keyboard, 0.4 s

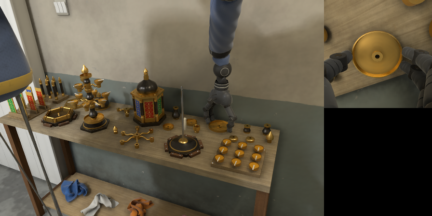R 231 621 1081, -1 100 1, -62 -2 79, 92, tips 0 -60 176, 15 54 178, -15 55 178. Camera 643, -3 44 90, 100 6 0

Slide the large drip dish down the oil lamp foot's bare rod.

> a7 r44 s8 x15
